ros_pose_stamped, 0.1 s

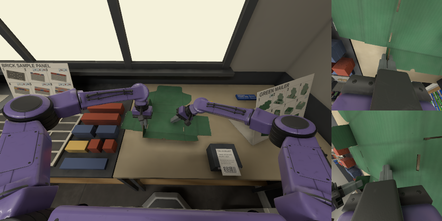R 562 -30 816, 6 67 -74, -5 -74 -67, 0. L 485 132 868, -20 1 -98, -5 -100 0, 6. Base. Head 2 50. Camera 125 2 1425, 65 2 -76, 3 -100 0
right_pose: {position: {x: 0.5619, y: -0.0296, z: 0.8164}, orientation: {x: -0.932, y: 0.033, z: -0.018, w: 0.361}}
right_gripper: {position: 0.0000}
left_pose: {position: {x: 0.4853, y: 0.1320, z: 0.8678}, orientation: {x: -0.994, y: 0.025, z: 0.103, w: 0.004}}
left_gripper: {position: 0.0061}
base: {forward: 0.0000, left: 0.0000, turn_left: 0.000}
head: {pan: 0.030, tilt: 0.868}

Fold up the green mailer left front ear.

right_pose: {position: {x: 0.5606, y: -0.0288, z: 0.8084}, orientation: {x: -0.933, y: 0.031, z: -0.012, w: 0.357}}
left_pose: {position: {x: 0.5018, y: 0.1293, z: 0.8639}, orientation: {x: -0.978, y: 0.025, z: 0.207, w: 0.003}}
left_gripper: {position: 0.0281}
head: {pan: 0.029, tilt: 0.867}
